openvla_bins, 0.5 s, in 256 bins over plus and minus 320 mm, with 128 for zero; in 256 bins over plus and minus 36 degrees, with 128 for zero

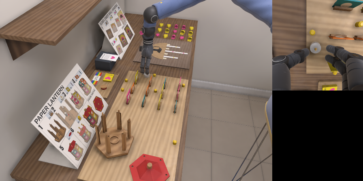R 66 -137 1530, -3 81 58, -24 56 -79, 45, tips 0 -34 176, 15 33 178, -15 33 178. Base. Camera 1742, 1 -77 -64

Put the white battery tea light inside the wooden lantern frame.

129 136 137 126 131 130 76 128 128 128 128 128 128 128 128 128 128 128 128
